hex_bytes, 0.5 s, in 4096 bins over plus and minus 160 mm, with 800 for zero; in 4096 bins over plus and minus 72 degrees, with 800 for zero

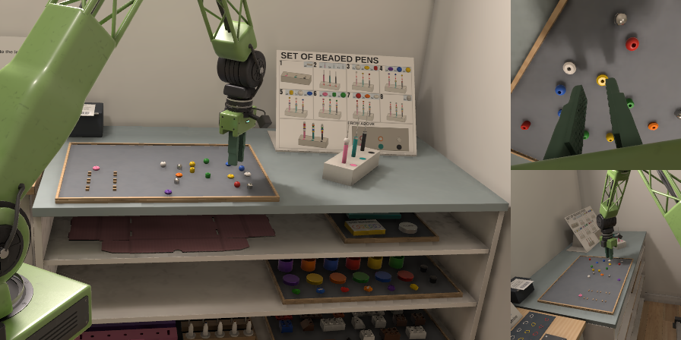R -8 534 1454, 1 100 0, -41 1 -91, 24. Base. Camera 579, 3 35 94, 100 -8 0

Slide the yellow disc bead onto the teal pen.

7B684186F800800800C3D800800800
